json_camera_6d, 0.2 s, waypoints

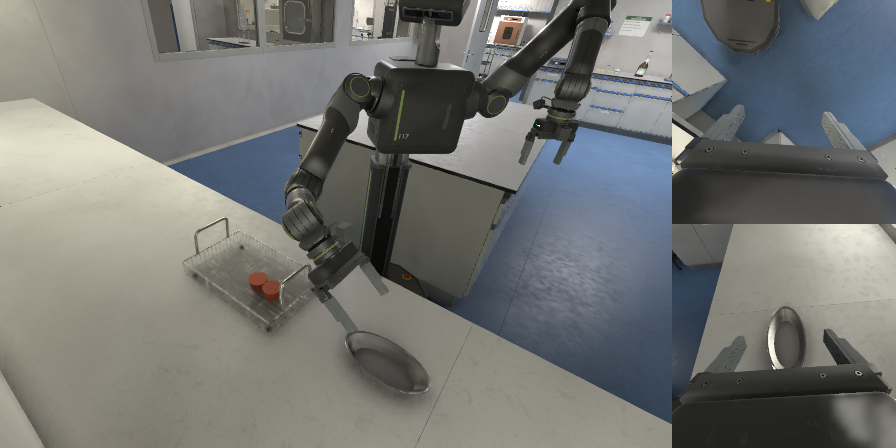R 60 160 638, 60 80 -2, -59 42 -69, 110. L 626 -196 1001, -6 83 56, 99 -4 16, 110. Camera 639, 6 -83 -56
{"right": {"position": [0.060, 0.160, 0.638], "rotation": [0.543, -0.427, -0.723, -0.587, 0.422, -0.690], "gripper": 0.110}, "left": {"position": [0.626, -0.196, 1.001], "rotation": [-0.156, -0.563, 0.811, 0.986, -0.036, 0.164], "gripper": 0.110}}

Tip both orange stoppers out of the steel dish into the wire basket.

{"done": true}
